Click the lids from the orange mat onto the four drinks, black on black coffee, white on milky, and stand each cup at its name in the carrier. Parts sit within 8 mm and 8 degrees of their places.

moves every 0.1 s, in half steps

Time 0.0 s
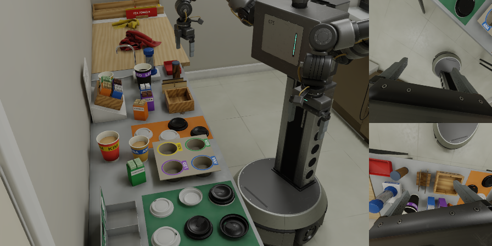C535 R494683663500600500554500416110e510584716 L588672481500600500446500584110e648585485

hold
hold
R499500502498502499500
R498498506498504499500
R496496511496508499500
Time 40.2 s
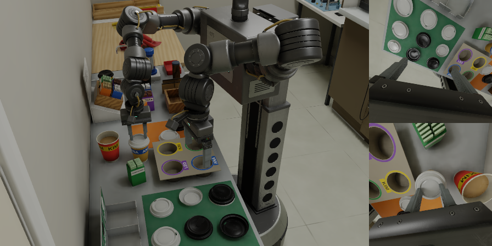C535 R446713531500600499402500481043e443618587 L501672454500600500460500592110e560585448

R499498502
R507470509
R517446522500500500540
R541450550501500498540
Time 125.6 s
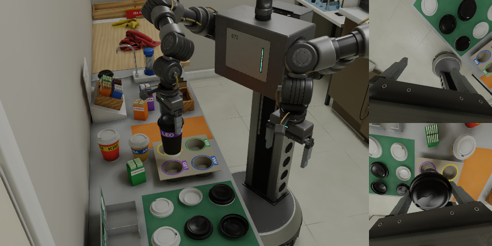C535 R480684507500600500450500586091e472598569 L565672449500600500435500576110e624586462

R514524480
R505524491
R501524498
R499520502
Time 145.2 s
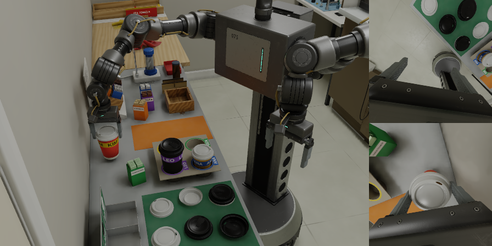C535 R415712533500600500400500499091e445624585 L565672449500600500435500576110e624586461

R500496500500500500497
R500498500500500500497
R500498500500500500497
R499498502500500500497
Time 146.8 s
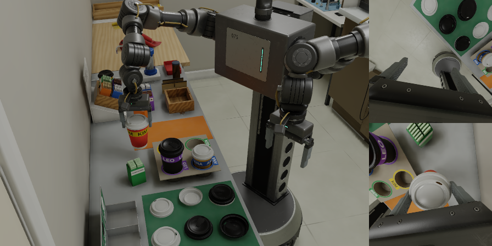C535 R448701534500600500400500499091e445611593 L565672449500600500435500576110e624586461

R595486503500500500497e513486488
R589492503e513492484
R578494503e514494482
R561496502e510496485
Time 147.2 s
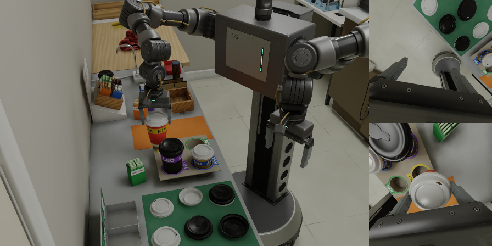C535 R466699535499600500400499499091e447609590 L565672449500600500435500576110e624585461

R546498503e510498487
R531498503e508498490
R519498501e504498495
hold
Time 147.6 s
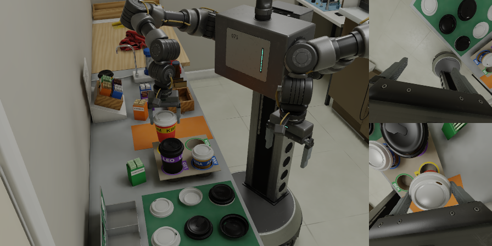C535 R473699535500600500400500499091e449609587 L565672449500600500435500576110e624586461

hold
hold
hold
hold
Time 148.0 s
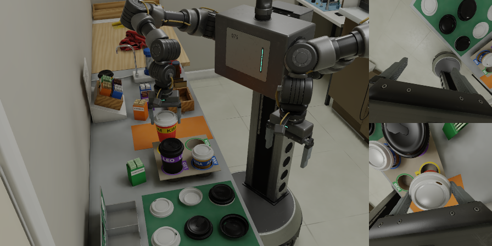C535 R473699535500600500400500499091e449609587 L565672449500600500435500576110e624586461

hold
hold
R502508494
R502520490
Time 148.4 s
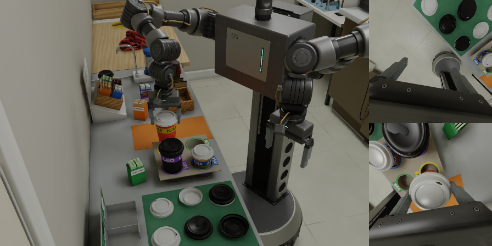C535 R473699535500600500400500499091e449609587 L565672449500600500435500576110e624586461

R501536486
R501548486
R501550492
R501546498
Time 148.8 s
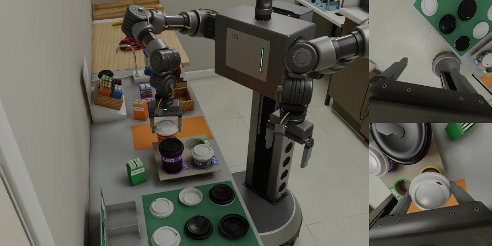C535 R474708532500600500400500499091e449616583 L565672449500600500435500576110e624586461

R499538502
R501528503
R502520501
R500512500
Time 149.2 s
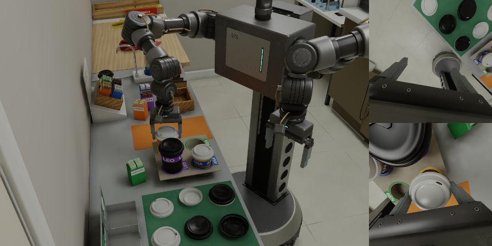C535 R474715532500600500400500499091e449621582 L565672449500600500435500576110e624586461

R500506500
R500504500500500500513
hold
hold
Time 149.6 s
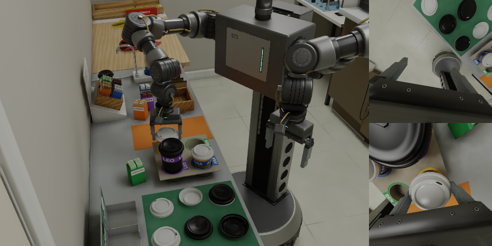C535 R474716532500600500400500499092e449622582 L565672449500600500435500576110e624586461

hold
hold
hold
R501480503
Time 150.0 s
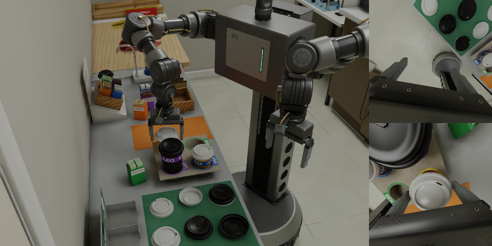C535 R474716532500600500400500499104e449622582 L565672449500600500435500576110e624586461

R499458502
R497430503
R489416511500500500490
R461422540e484438558
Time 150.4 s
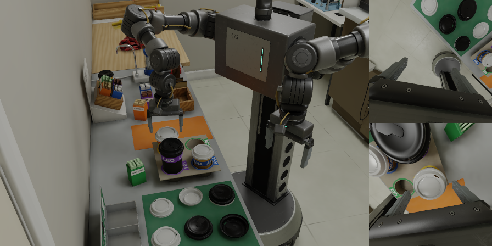C535 R473704533500600500400500499104e449613585 L565672449500600500435500576110e624586461

R429440571e472434588
R409458591500502500500e465446607
R403466595e465464613
R403472593501502498500e467482612
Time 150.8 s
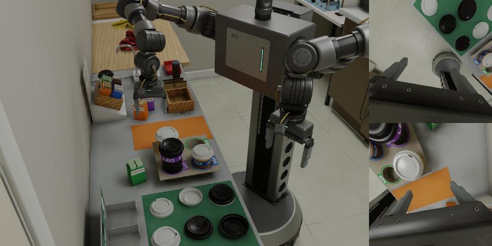C535 R457694549500600500400500500094e442603605 L565672449500600500435500576110e624586461

R405472594e472488609
R405470594e479490608
R408472593e487492600
R417484581500502500500e491498583
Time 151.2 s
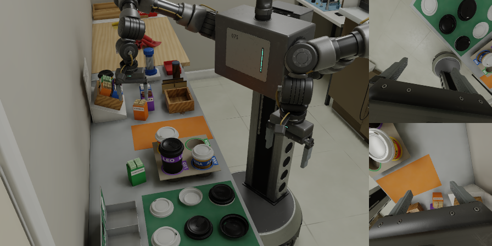C535 R438688568500600500400500500094e438601627 L565672449500600500435500576110e624586461

R431494567
R455508545
R473516526
R489514511
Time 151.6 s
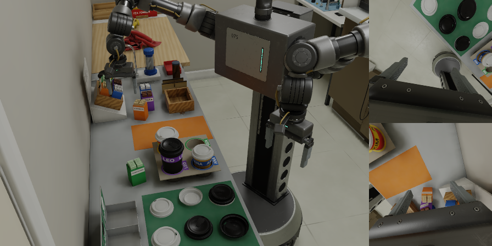C535 R427689579501600500400501501094e437603637 L565672449500600500435500576110e624586461

R497506503
hold
hold
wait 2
R501500498
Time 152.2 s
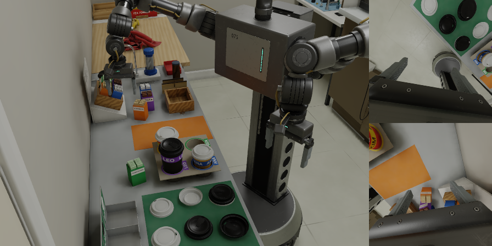C535 R427690579500600500400500501094e436603637 L565672449500600500435500576110e624586461

hold
hold
hold
B501500495
B504500482
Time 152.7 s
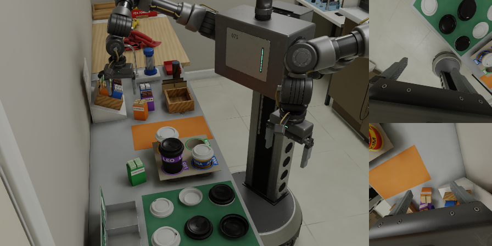C535 R427690579500600500400500502094e437603637 L564672449500600500435500576110e623586461

R499502502 L497500501 B509500465
R497504503500502500500 B512499450
R494504504 L491500501 B514499440
B515499437
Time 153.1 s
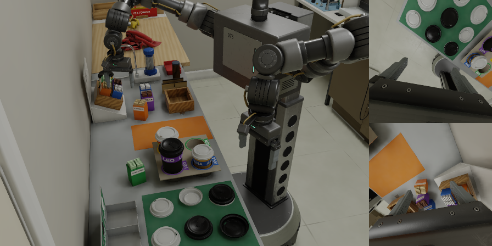C535 R422690598500600500401500517094e440603654 L539672450500600500447500585110e599586454

B515499443
B512499452
B508500468
R503498497 L504500500 B503500486
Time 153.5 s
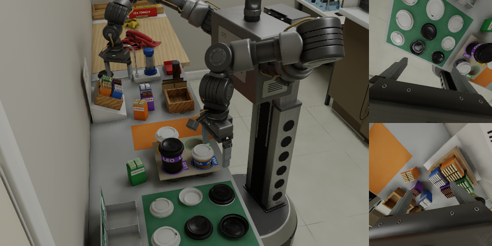C535 R419690618500600500405500531094e445603671 L513672454500600500459500591110e573585449

R504498495 L507500498
hold
R501498498
hold
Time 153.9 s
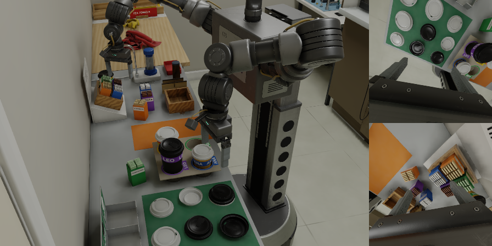C535 R420690618500600500405500531094e445603671 L513672454500600500460500592110e573586449

R497502503500498500500
hold
hold
hold
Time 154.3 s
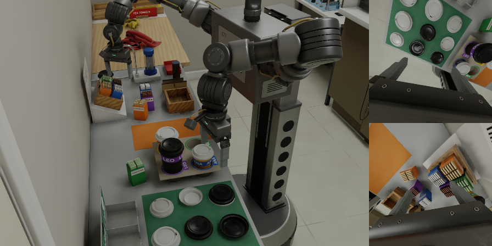C535 R419690619500600500405500530094e445603671 L513672455500600500460500592110e573586449

hold
hold
R491500518
R482498536
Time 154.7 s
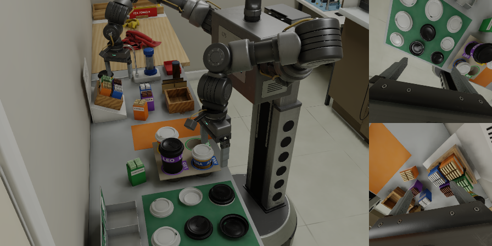C535 R419690620500600500405500530094e445603672 L513672454500600500460500592110e573586449

R468496560
R458494580500502500500
R448498600
R440502614500502500500
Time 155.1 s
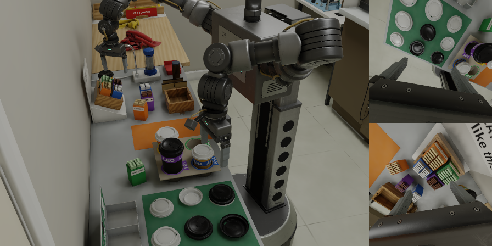C535 R411689635500600500405500531094e448605681 L513672454500600500460500592110e573586449

R436508619e514512542
R436514619502502501500e510512530
R437520617502502501500e503518520
R439528613e498524512
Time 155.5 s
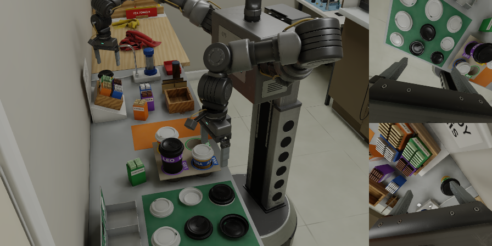C535 R398692659501600500405501532094e450608688 L513672455500600500460500592110e573586449

R447536597
R457544578501502503500
R470544555e487540501
R482540536e489538502
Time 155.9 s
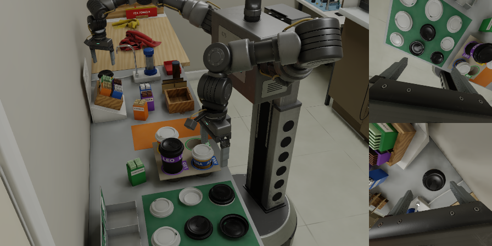C535 R389700676500600500406500533094e448615688 L513672455500600500460500592110e573586449

R492534516e489532500
R496528505500500500500e494524500
R498522499e497522503
R500516500
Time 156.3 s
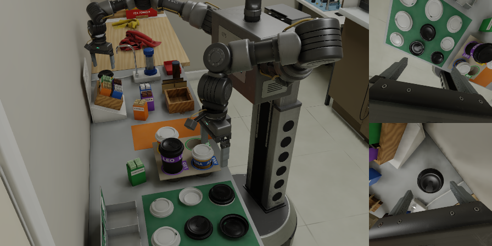C535 R388706678500600500406500533094e446620689 L513672454500600500460500592110e573586449

R500510500
R500506500
R501502498
hold
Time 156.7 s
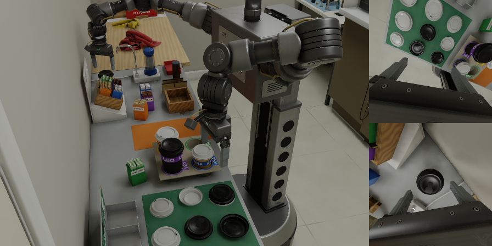C535 R388708678500600500406500533094e446622689 L513672455500600500460500592110e573586449

hold
hold
R500516500
R501534498
R501554498
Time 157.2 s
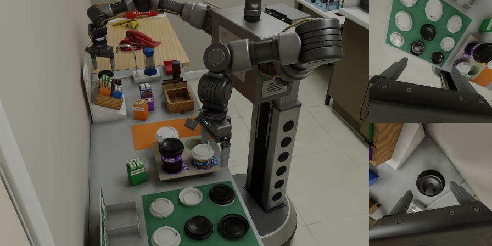C535 R388711677500600500406500533094e446623689 L513672454500600500460500592110e573586449

R500560500e495540502
R502552501e495542502
R502532501e499526504
R500514500
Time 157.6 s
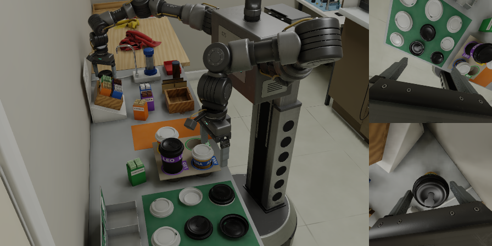C535 R388721677500600500406500533094e445630689 L513672455500600500460500592110e573585449

hold
hold
R500498500500500500497
hold
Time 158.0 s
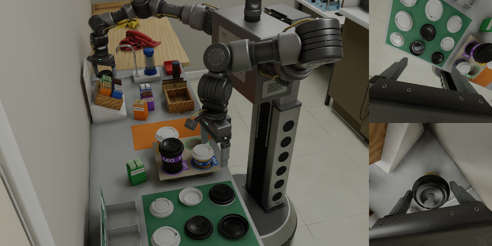C535 R388721677500600500406500533094e445631689 L513672454500600500460500592110e573586449

hold
R500500500500500500497
hold
R500500500500500500497
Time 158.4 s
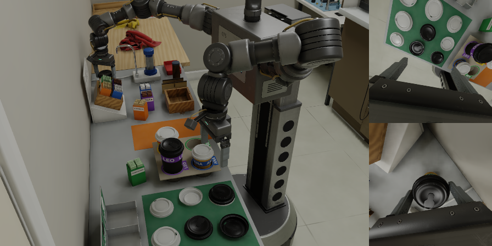C535 R388721677500600500406500533088e445631689 L513672454500600500460500592110e573586449

hold
R500500500500500500497
hold
R500500500500500500497
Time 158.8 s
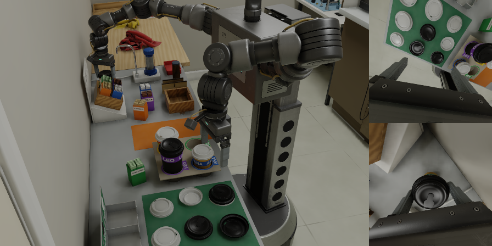C535 R388721677500600500406500533084e445631689 L513672455500600500460500592110e573586449

hold
R500500500500500500497
hold
R500496500
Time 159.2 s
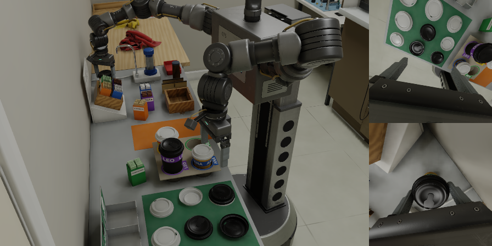C535 R388721677501600500406501533083e445631689 L513672454500600500460500592110e573586449

R500492500
R500486500
R501482498
R503478499
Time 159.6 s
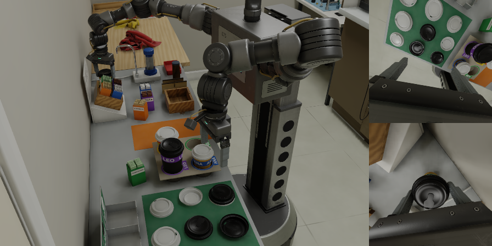C535 R388720677500600500406500533083e445629689 L513672455500600500460500592110e573586449

R502476501
hold
R500492500
hold
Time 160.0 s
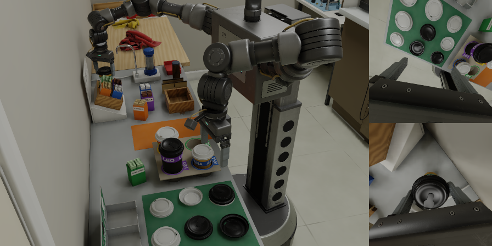C535 R388716677500600500406500533083e445628689 L513672455500600500460500592110e573586449

hold
R500490500
R500478500
R501462498
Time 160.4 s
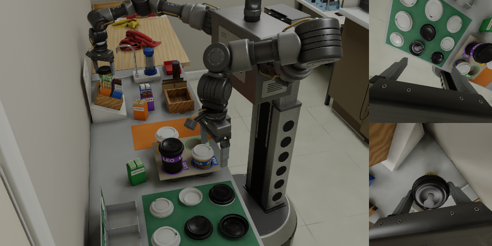C535 R388715677501600500406501533083e445627689 L513672455500600500460500592110e573586449

R501446498
R505428493
R511416487
R523406475500502500500e519442507
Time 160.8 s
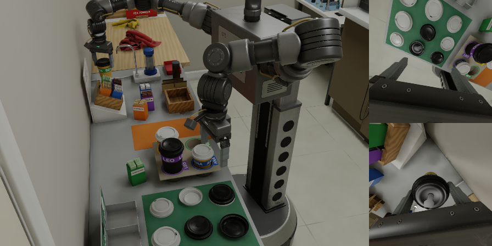C535 R389701676500600500406500533083e447620690 L513672455500600500460500592110e573586449

R534404462500504500500e525432508
R542402452500504500500e527426502
R544406447500504500500e527430498
R551418441500504500500e525438497
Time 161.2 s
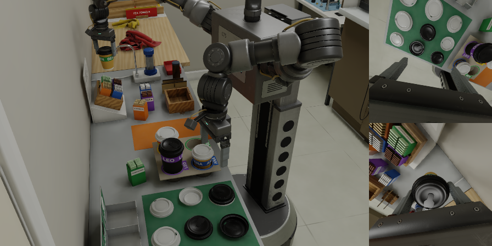C535 R397682667500600500407500536083e452606691 L513672455500600500460500592110e573586449

R556434434500506500500e525444497
R566460425501506498500e522452494
R571482416501506498500e516464491
R575496411501506498500e508478490
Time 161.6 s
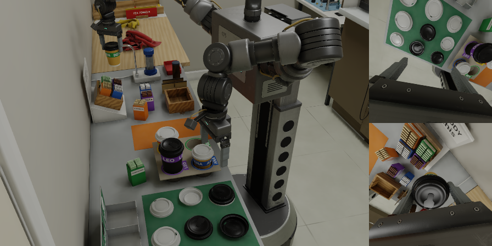C535 R409673653500600500408500539083e457596690 L513672455500600500460500592110e573586449

R575498411500506500500e501486487
R576500409498506499500e495488479
R576504409498506499500e492488471
R576508409498506499500e487488461
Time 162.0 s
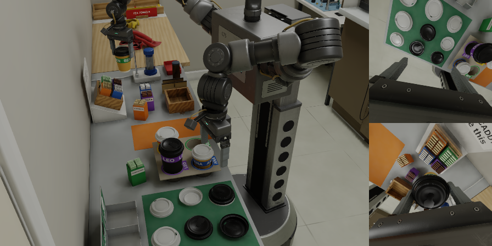C535 R424673635499600500410499543083e456593686 L513672455500600500460500592110e573586449

R576512409499506497500e482490452
R575516411499506497500e481490445
R575520411498508499500e480490436
R575522411498508499500e479492427
